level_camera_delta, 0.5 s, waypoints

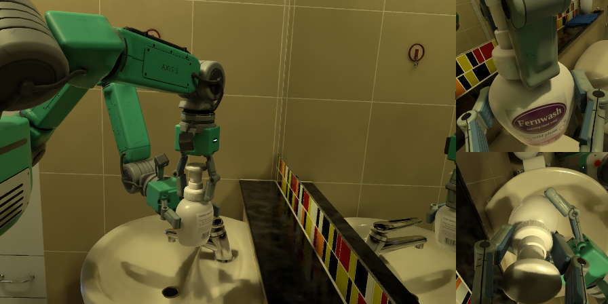R -53 236 699, -1 100 1, -93 -1 36, 45. L -47 283 694, 67 14 -73, -73 0 -68, 85. Base. Camera 384, 1 21 98, 100 -5 0

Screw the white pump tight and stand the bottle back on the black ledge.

R499500500500574500491 L500500500500500500471 B500500500
